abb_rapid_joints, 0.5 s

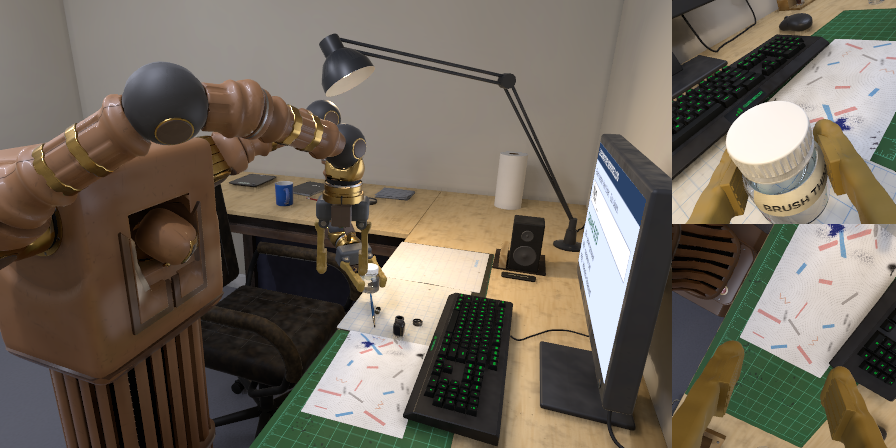R joints 126 -13 61 74 136 70 143, 419 121 1013, -1 0 -100, 96 29 -1, 56. L joints 123 52 -23 108 79 -69 2, 390 381 856, 68 -67 -31, -70 -71 0, 42. Torso joints 372. Camera 695 -581 1350, -36 87 -33, 93 38 0
T_ROB_R: MoveAbsJ [126.0,-13.1,60.8,74.3,136.5,70.1,142.5], vmax, fine, tool0;
T_ROB_R: g_MoveTo 55.9;
T_ROB_L: MoveAbsJ [123.3,52.1,-22.9,107.9,79.2,-68.6,1.9], vmax, fine, tool0;
T_ROB_L: g_MoveTo 41.9;
Set_torso [372.0];

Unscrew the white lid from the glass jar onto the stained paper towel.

T_ROB_R: MoveAbsJ [115.2,-8.6,75.2,74.3,118.8,80.1,150.4], vmax, fine, tool0;
T_ROB_L: MoveAbsJ [123.4,51.3,-20.3,111.7,81.6,-65.7,-1.2], vmax, fine, tool0;
T_ROB_L: g_MoveTo 30.0;
Set_torso [370.4];
